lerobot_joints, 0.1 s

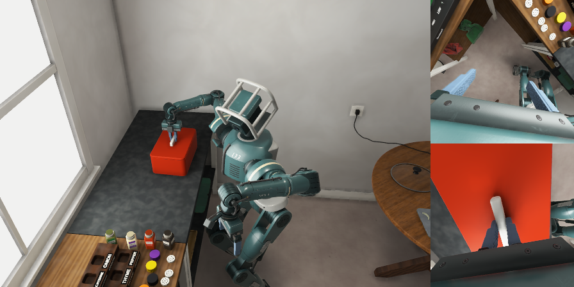R joints 79 110 -76 118 -85 93 -49, 260 -506 151, -1 0 -100, -83 55 1, 18. L joints 6 128 4 91 129 -98 4, 346 468 368, 0 0 -100, 0 -100 0, 110. Torso joints 350. Base. Camera 687 1197 1351, -31 -75 -58, -92 39 -2
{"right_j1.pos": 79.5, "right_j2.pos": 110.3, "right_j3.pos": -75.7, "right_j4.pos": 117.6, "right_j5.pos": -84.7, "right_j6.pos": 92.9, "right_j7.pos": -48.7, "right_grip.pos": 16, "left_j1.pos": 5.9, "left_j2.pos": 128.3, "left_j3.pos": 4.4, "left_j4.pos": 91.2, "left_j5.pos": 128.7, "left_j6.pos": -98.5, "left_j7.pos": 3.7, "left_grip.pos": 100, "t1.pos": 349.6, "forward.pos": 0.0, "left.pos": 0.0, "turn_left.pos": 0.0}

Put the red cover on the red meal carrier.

{"right_j1.pos": 79.2, "right_j2.pos": 110.3, "right_j3.pos": -76.0, "right_j4.pos": 117.5, "right_j5.pos": -84.9, "right_j6.pos": 92.9, "right_j7.pos": -48.8, "right_grip.pos": 0, "left_j1.pos": 5.9, "left_j2.pos": 128.3, "left_j3.pos": 4.4, "left_j4.pos": 91.2, "left_j5.pos": 128.8, "left_j6.pos": -98.5, "left_j7.pos": 3.7, "left_grip.pos": 100, "t1.pos": 349.6, "forward.pos": 0.0, "left.pos": 0.0, "turn_left.pos": 0.0}
